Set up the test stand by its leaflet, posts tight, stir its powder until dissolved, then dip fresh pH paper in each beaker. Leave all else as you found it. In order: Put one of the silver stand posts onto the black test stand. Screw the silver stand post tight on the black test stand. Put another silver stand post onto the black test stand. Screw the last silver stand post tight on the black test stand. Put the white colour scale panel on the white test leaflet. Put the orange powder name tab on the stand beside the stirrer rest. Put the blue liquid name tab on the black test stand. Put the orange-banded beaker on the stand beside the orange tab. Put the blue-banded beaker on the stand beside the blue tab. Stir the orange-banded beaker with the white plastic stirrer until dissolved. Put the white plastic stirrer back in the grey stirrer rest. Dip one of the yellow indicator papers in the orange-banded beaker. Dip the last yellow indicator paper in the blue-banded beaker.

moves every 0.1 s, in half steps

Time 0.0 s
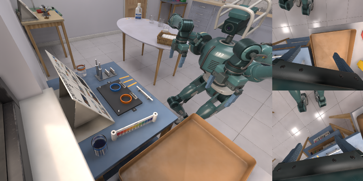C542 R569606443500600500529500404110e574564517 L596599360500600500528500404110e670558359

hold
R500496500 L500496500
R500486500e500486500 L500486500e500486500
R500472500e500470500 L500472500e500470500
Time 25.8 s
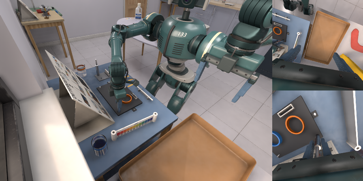C542 R486634371501600501547500412025e480569445 L566566332500600500567500426110e633525363

R500500500500442500500
R500500500501490502500
R500500500501542502500
R500500500500584500500e501492498
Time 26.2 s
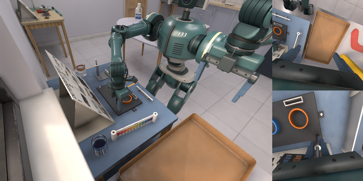C542 R486634371501600501557500418018e480569445 L566566332500600500567500426110e633525363

R500500500500600500500
R500500500500602500500
R500500500500604500500
R500500500502604499500
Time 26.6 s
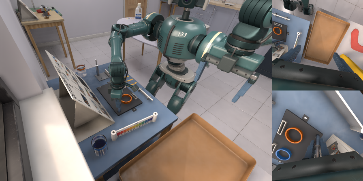C542 R486634371501600500483501401018e480568445 L566566332500600500567500426110e633525363

R500500500502602499500
R499500498502602499500
R499500498502604499500e506488498
R499500498502604499500
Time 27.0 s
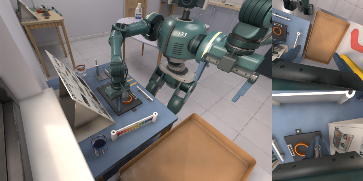C542 R486634371501600500419501442018e481566445 L566566332500600500567500426110e633525363

R499500498502602499500
R499500498502602499500
R499500498502604499500
R499500498502604499500
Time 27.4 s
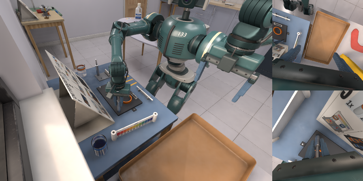C542 R486634371501600500401501516018e481564445 L566566332500600500567500426110e633525363

R499500498502602499500
R499500498502602499500
R498500499500604500500
R498500499500604500500
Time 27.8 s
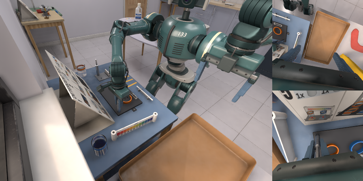C542 R486634371501600500441500581018e482563444 L566566332500600500567500426110e633525363

R498500499500604500500
R498500499500604500500e508486493
R498500499502602499500
R498500499502602499500
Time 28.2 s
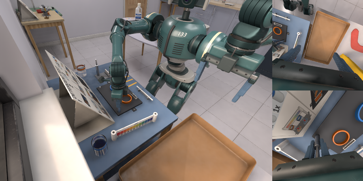C542 R486634371500600500515500599018e483561444 L566566332500600500567500426110e633525363

R498500499500604500500
R498500501500604500500
R498500501502602499500
R498500501502596499510
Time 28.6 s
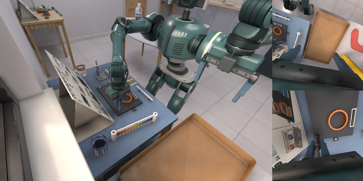C542 R486634371501600500580499559018e484559443 L566566332500600500567500426110e633525363

R498500501500562500507
R500500500500524500500
R500500500502506499500
hold
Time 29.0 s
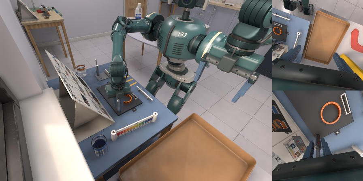C542 R486634371500600501594499534025e485558443 L566566332500600500567500426110e633525363

hold
hold
hold
R500502500500456500500
R500502500500412500500
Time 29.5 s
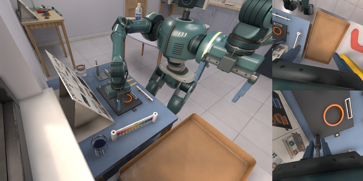C542 R486634371501600501584499554025e485559443 L566566332500600500567500426110e633525363

R500500500498398501500
R500498500498396501500
R500500500500396500500
R500500500500396500500
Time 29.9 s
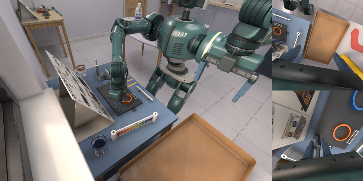C542 R486634371500600500521499598025e483561444 L566566332500600500567500426110e633525363

R500500500500396500500
R500500500500396500500
R500500500500398500500
R500500500500398500500
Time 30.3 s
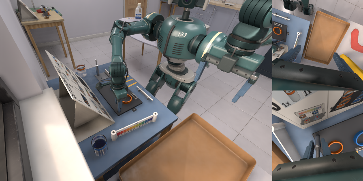C542 R486634371500600501446500584025e482563444 L566566332500600500567500426110e633525363

R500500500499396498500
R498500501499396498500
R500500500498396501500e498500501
R500500500498396501500
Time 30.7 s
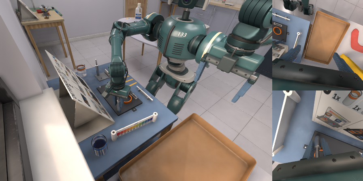C542 R486634371501600500402501520025e481564444 L566566332500600500567500426110e633525363

R500500500500396500500
R500502500500398500500
R502500499500398500500
R500500500500396500500
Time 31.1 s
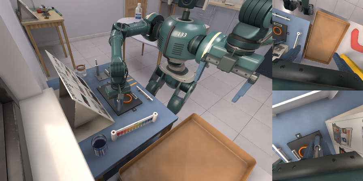C542 R486634371501600501416501445025e481566445 L566566332500600500567500426110e633525363

R500500500499396498500
R500500500500396500500
R500500500500396500500
R500500500500396500500
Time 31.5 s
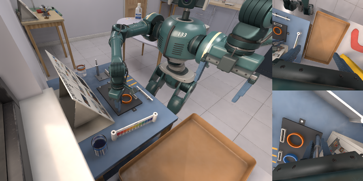C542 R486634371501600501480501402025e481568445 L566566332500600500567500426110e633525363

R500500500500396500500
R500500500499396498500
R500500500499398498500
R500500500500404500475
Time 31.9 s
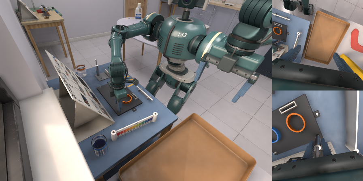C542 R486634371501600501554500416025e480569445 L566566332500600500567500426110e633525363

R500500500500442500500
R500500500500490500500
R500500500500542500500e501490502
R500500500500584500500
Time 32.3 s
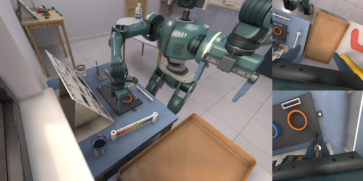C542 R486634371501600501549500413018e480569445 L566566332500600500567500426110e633525363

R500500500500600500500
R500500500500602500500
R500500500500604500500
R500500500501604502500
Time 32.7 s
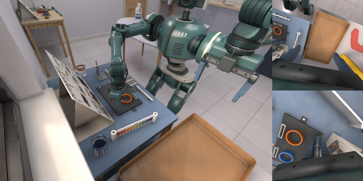C542 R486634371501600500473501404018e480568445 L566566332500600500567500426110e633525363

R500500500502602499500
R499500498502602499500
R499500498502604499500
R499500498502604499500
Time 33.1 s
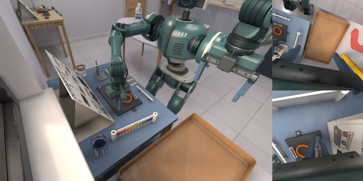C542 R486634371501600500413501450018e480567445 L566566332500600500567500426110e633525363

R499500498502602499500
R499500498502602499500
R499500498502604499500e507488496
R499500498502604499500
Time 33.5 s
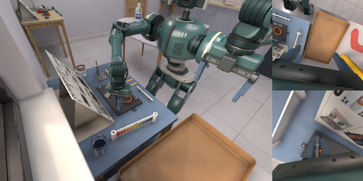C542 R486634371501600500403501526018e481565445 L566566332500600500567500426110e633525363

R499500498502604499500
R499500498502602499500
R498500499502602499500
R498500499500604500500
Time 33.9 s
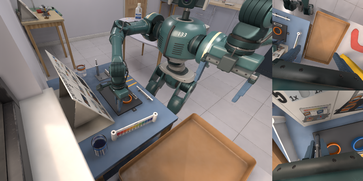C542 R486634371501600500449500586018e482563444 L566566332500600500567500426110e633525363

R498500499500604500500
R498500499500604500500
R498500499500602500500
R498500499502602499500
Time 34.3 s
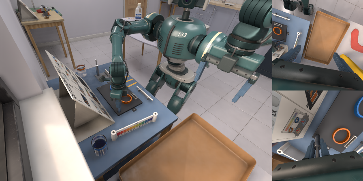C542 R486634371500600500524500597018e483561444 L566566332500600500567500426110e633525363

R498500499502604499500
R500500500500606500500e507486496
R501500498500604500500
R499500498501598502500
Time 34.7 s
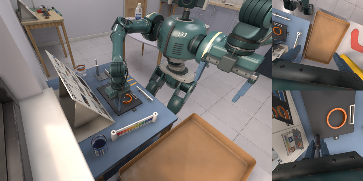C542 R486634371500600500585500552019e484559443 L566566332500600500567500426110e633525363

R500500500500562500500
R498500501500522500500
hold
hold
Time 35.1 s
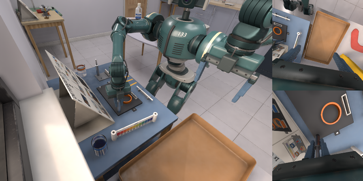C542 R486634371500600500593500537018e484558443 L566566332500600500567500426110e633525363

R500500500500502500518
hold
R500500500
hold
